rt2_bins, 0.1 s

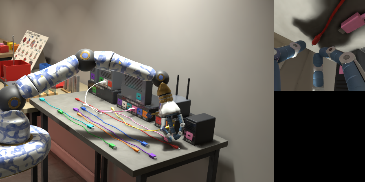R 606 -393 45, 3 -47 -88, 100 6 0, 17, tips 0 -36 146, 7 5 146, -6 0 144. Base. Camera -424 -1419 653, 59 75 -28, 80 -60 6

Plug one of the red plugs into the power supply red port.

0 128 127 125 128 128 127 231 128 128 128 128 128 128 128 128 128 128 128 128
